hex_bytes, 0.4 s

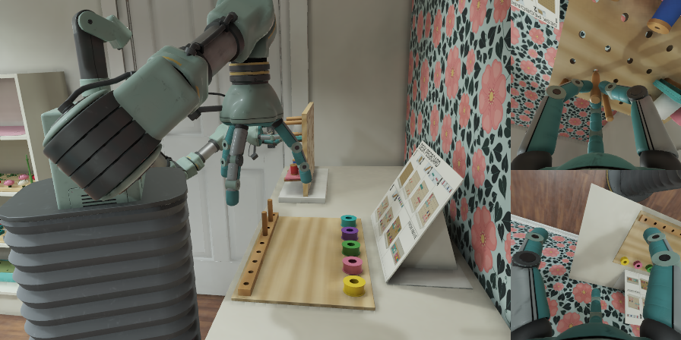R -10 179 598, 0 100 0, 38 0 93, 142, tips 0 -82 147, 71 41 147, -71 41 147. L 98 281 1538, 98 0 -20, 11 83 54, 11, tips 0 13 145, 12 -7 145, -11 -6 145. Base. Camera 530, -1 26 96, 100 5 0

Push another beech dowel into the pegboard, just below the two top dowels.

8008008008008008000008008008008008008008008008007FF80286B800800800FFF8008008007FD80C8017FA7F280A800800800
